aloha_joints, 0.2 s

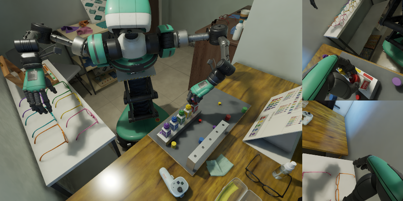R joints 56 119 -20 120 110 -63 18, 443 -398 276, 0 0 -100, 100 0 0, 96, tips 15 -12 123, 21 106 124, 4 106 125, -13 107 122, -28 104 102. L joints 135 73 -119 104 131 -72 -69, 473 258 123, 1 1 -100, 3 100 1, 18, tips 16 -32 123, 24 -65 125, 5 -65 125, -10 -43 56, -22 -42 51. Torso joints 136. Base. Camera 987 -66 706, -70 12 -70, 22 97 -5
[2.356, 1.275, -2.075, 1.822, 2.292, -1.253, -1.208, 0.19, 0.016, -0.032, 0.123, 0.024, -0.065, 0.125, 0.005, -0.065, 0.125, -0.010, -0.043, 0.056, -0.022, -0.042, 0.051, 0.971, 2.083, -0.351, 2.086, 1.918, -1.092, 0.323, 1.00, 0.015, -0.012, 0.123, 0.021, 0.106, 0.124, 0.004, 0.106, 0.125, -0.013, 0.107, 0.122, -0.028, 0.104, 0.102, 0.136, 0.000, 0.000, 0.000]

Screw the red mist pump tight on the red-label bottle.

[2.268, 1.098, -2.021, 1.645, 2.391, -1.516, -1.642, 0.03, 0.017, -0.055, 0.114, 0.022, -0.052, 0.121, 0.006, -0.054, 0.120, -0.010, -0.043, 0.056, -0.022, -0.042, 0.051, 0.977, 2.087, -0.351, 2.085, 1.923, -1.095, 0.320, 1.00, 0.015, -0.012, 0.123, 0.021, 0.106, 0.124, 0.004, 0.106, 0.125, -0.013, 0.107, 0.122, -0.028, 0.104, 0.102, 0.136, 0.000, 0.000, 0.000]
